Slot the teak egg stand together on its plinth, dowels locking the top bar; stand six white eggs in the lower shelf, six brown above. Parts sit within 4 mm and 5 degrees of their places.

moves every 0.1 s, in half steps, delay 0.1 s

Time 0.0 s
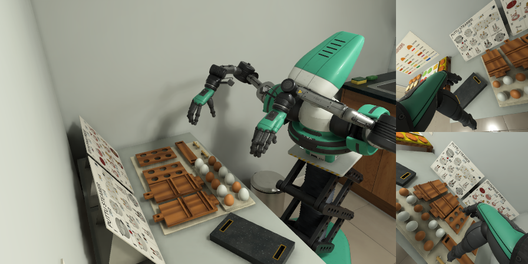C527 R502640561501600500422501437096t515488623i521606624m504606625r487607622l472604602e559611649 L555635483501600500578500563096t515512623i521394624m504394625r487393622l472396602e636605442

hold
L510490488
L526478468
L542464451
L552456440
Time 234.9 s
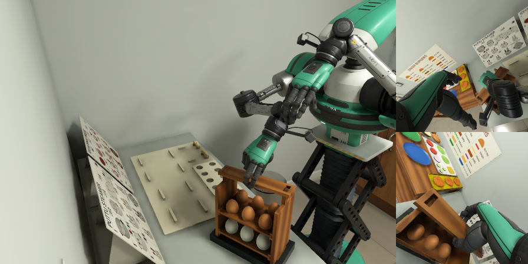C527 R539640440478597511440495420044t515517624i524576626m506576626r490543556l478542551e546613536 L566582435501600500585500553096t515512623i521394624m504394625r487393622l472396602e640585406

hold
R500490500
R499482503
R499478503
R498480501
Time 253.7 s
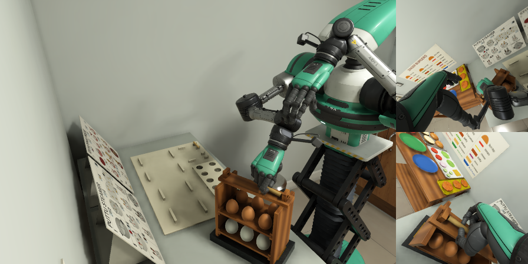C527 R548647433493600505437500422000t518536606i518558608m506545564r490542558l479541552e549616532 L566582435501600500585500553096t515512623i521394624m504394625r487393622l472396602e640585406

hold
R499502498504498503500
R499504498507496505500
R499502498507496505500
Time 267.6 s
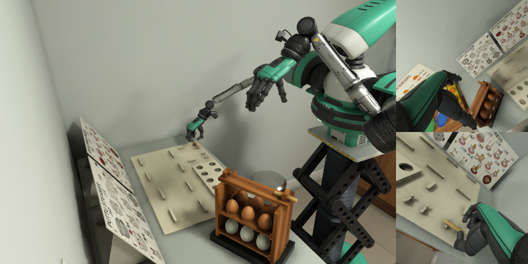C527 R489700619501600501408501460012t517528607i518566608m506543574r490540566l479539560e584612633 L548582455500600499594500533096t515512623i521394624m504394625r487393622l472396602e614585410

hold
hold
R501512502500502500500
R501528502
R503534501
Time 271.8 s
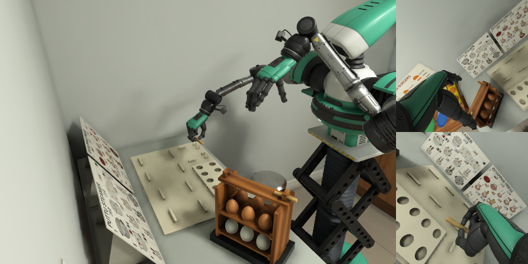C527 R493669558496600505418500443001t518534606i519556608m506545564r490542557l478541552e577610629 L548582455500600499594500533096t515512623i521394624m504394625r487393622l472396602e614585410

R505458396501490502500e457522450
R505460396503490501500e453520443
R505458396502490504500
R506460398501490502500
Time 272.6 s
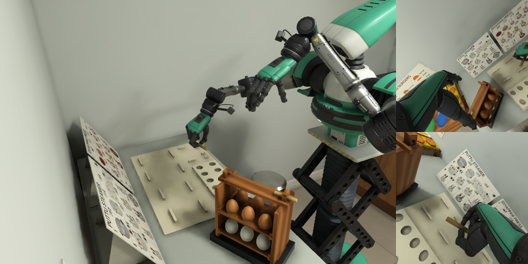C527 R495651512493600506429499430001t518534606i519556608m506545564r490542557l478541552e557617599 L548582455500600499594500533096t515512623i521394624m504394625r487393622l472396602e614585410

R507460395501492502500
R507460395503492501500e472478411
R510462396503490501500
R511464395501490502500
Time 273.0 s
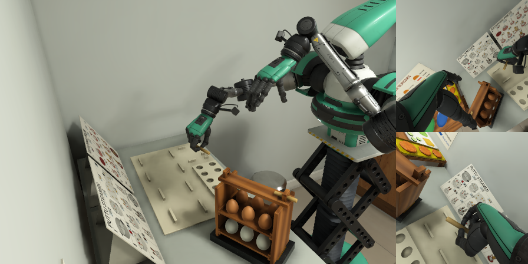C527 R496643493492599507433500426001t518534606i519556608m506545564r490542557l478541552e552615585 L548582455500600499594500533096t515512623i521394624m504394625r487393622l472396602e614585410

R517474397501492502500
R525488404500492504500
R532504418500492504500
R533516445
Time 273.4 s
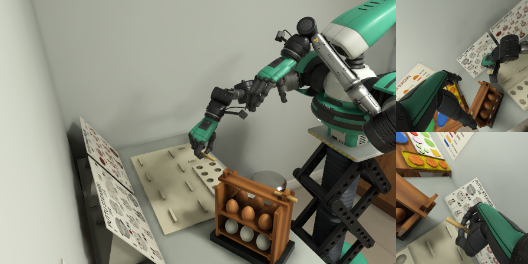C527 R501640472490599508438500421001t518534606i519556608m506545564r490542557l478541552e550611566 L548582455500600499594500533096t515512623i521394624m504394625r487393622l472396602e614585410

R526518471
R514514488
hold
hold
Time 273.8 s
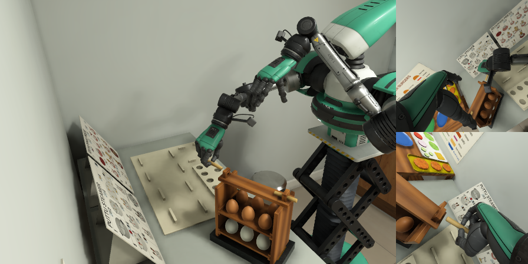C527 R505643466489599508439499421001t518534606i519556608m506545564r490542557l478541552e551612560 L548582455500600499594500533096t515512623i521394624m504394625r487393622l472396602e614585410

hold
R505510497497502495500
R511522495495504491500
R509518495496504493500
hold
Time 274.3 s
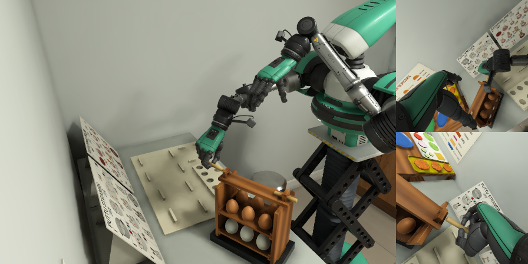C527 R506645465492600506438500422001t518534606i519556608m506545564r490542557l478541552e552614560 L548582455500600499594500533096t515512623i521394624m504394625r487393622l472396602e614585410

hold
hold
R502502499
R504504498
R505504497
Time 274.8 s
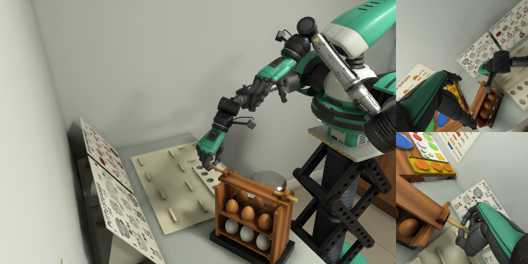C527 R507646465494600506437500422001t518534606i519556608m506545564r490542557l478541552e552615560 L548582455500600499594500533096t515512623i521394624m504394625r487393622l472396602e614585410

R505502497
R507500496
R508500494
R508500494
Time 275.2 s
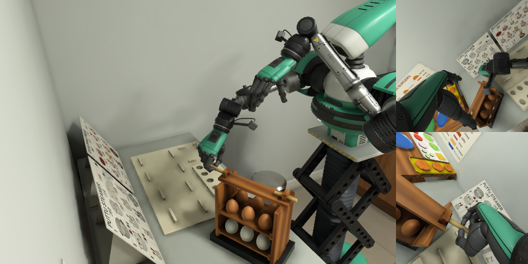C527 R508646464494600506437500422001t518534606i519556608m506545564r490542557l478541552e552615560 L548582455500600499594500533096t515512623i521394624m504394625r487393622l472396602e614585410

R508500494
hold
hold
hold
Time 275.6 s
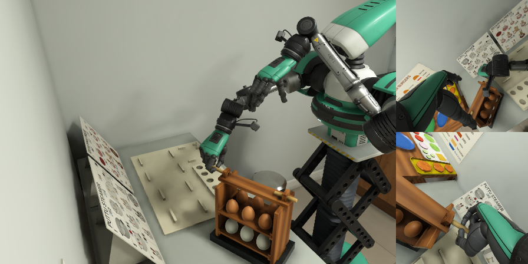C527 R509647463494600506437500422001t518534606i519556608m506545564r490542557l478541552e552615559 L548582455500600499594500533096t515512623i521394624m504394625r487393622l472396602e614585410

R502502499496500497500
R505504497495498494500e498500505
R508504494493498490500
R510502493493500490500
R512502492494500492500
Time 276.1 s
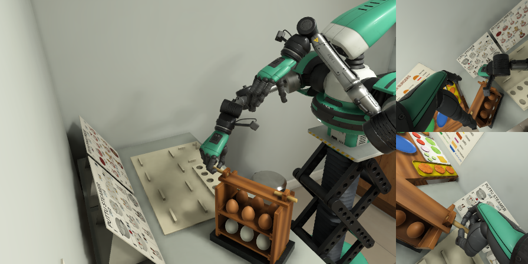C527 R510647462498600502438500422001t518534606i519556608m506545564r490542557l478541552e552615560 L548582455500600499594500533096t515512623i521394624m504394625r487393622l472396602e614585410

R512502492495500496500t500503499i501497499
R508502494t500501500i500499500
Rt500499500i500501500
Rt500498500
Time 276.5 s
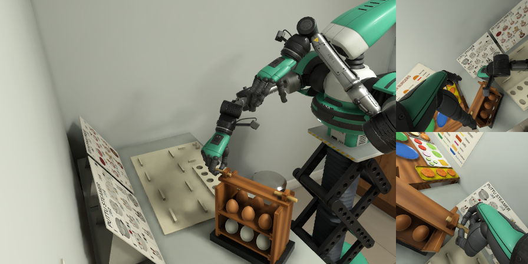C527 R512648460501600499438500422001t518534606i519557608m506545564r490542557l478541552e553616559 L548582455500600499594500533096t515512623i521394624m504394625r487393622l472396602e614585410

Rt500498500i500502499
Rt500497501i500503500
Rt500495500i499507500m500500502r500499502l500499501
Rt500495501i499508500m500499505r500500503l501498503
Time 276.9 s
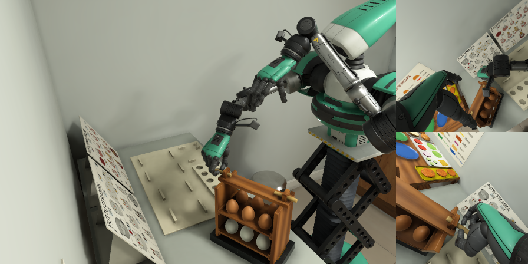C527 R512648460501600499438500422005t518532606i518559608m506545564r490542557l478541552e553616559 L548582455500600499594500533096t515512623i521394624m504394625r487393622l472396602e614585410

Rt500497500m500500506r500499503l501498503
Rm500500506l500499505
Rm500500505r500500502l500500503
Rr500500502l500501503
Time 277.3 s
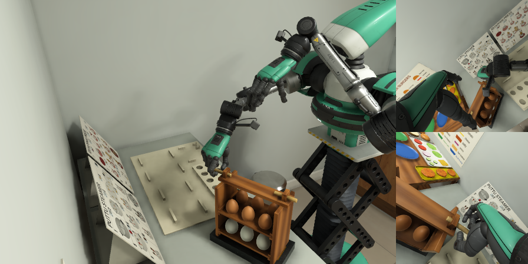C527 R512648460501600499438500422014t518527607i517567608m506544570r490541561l479539556e553616559 L548582455500600499594500533096t515512623i521394624m504394625r487393622l472396602e614585410

Rl500500502
Rm500500501r500500502
hold
R497500504r500500502
R478502518
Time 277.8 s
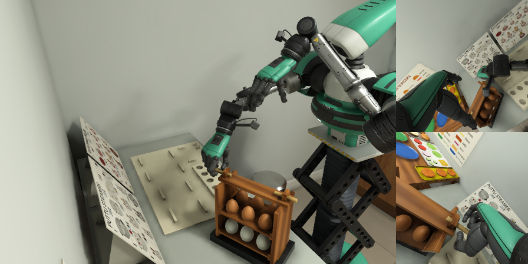C527 R512648460501600499438500422014t518527607i517567608m506544574r490541564l478539560e553616559 L548582455500600499594500533096t515512623i521394624m504394625r487393622l472396602e614585410

R462506535r500500502
R473506543
R495502543
R508500529
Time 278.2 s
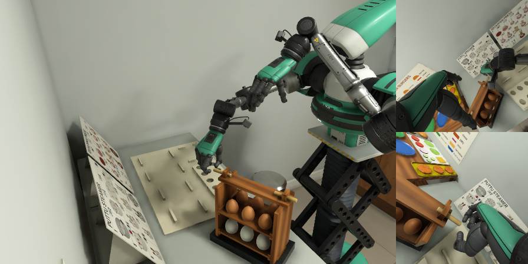C527 R507649468501600499438500422014t518527607i517567608m506544574r491541566l478539560e552618565 L548582455500600499594500533096t515512623i521394624m504394625r487393622l472396602e614585410

R511500517
R510498502
R510498493
R513498486
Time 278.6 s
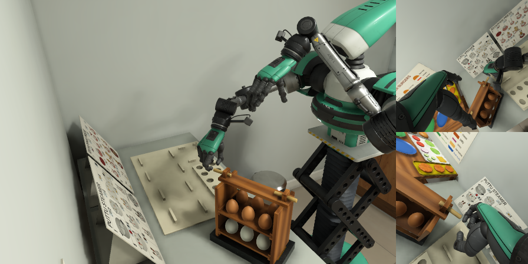C527 R509649470501600499437500422014t518527607i517567608m506544574r491541566l478539560e552618568 L548582455500600499594500533096t515512623i521394624m504394625r487393622l472396602e614585410

R515498486
R518498486
R516498487
hold
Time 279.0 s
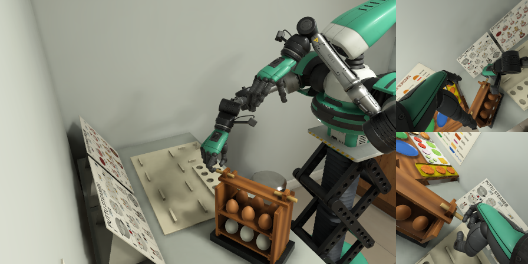C527 R513649467501600499438500422014t518527607i517567608m506544574r491541566l478539560e552619566 L548582455500600499594500533096t515512623i521394624m504394625r487393622l472396602e614585410

hold
R502498499
hold
R500496500
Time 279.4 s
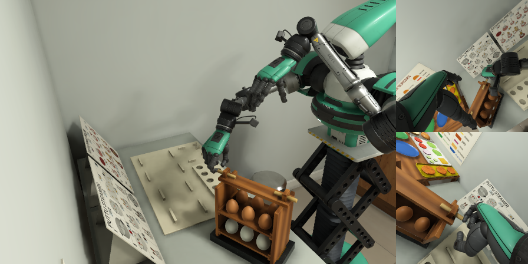C527 R513649466501600499438500422014t518527607i517567608m506544574r491541566l478539560e552619565 L548582455500600499594500533096t515512623i521394624m504394625r487393622l472396602e614585410

R497486504
R498470505t499497500i499502500
R517460511t499492500i499508500
R540456517t499490501i499510499
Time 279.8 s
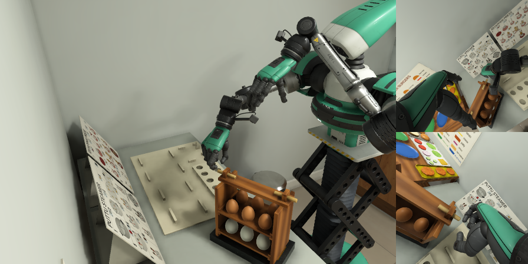C527 R514644468501600499438500422019t517524607i517570608m506544574r491541566l478539560e552617566 L548582455500600500594500533096t515512623i521394624m504394625r487393622l472396602e614585410

R568462528t498493500e496494536
R590470535t499497500e498498544
R599476539i500501500
R596478538
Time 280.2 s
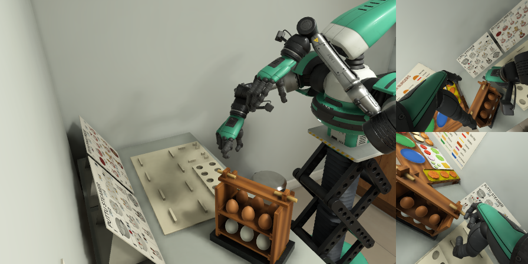C527 R528637473501600499437499422029t516517607i516577607m506544574r491541566l478539560e551616572 L548582455500600500594500533096t515512623i521394624m504394625r487393622l472396602e614585410

R578482530
R556488521
R530494510
R511498503
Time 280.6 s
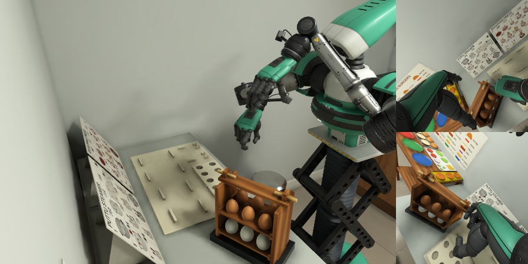C527 R543634479501600499437499422029t516517607i516577607m506544574r491541566l478539560e552618578 L548582455500600500594500533096t515512623i521394624m504394625r487393622l472396602e614585410

hold
hold
hold
hold
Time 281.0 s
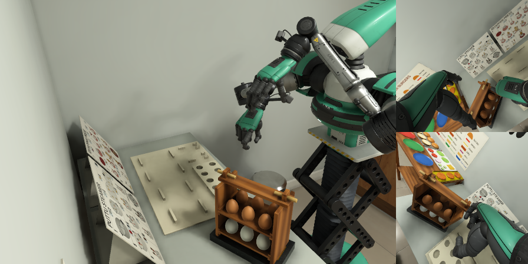C527 R543634479502600499438500422029t516517607i516577607m506544574r491541566l478539560e552617578 L548582455500600499594500533096t515512623i521394624m504394625r487393622l472396602e614585410

hold
hold
hold
hold
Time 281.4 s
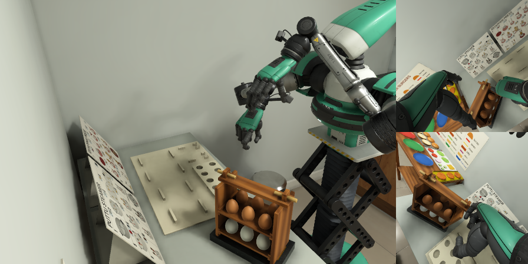C527 R543634479502600499438500422029t516517607i516577607m506544574r491541566l478539560e552617578 L548582455500600499594500533096t515512623i521394624m504394625r487393622l472396602e614585410

done
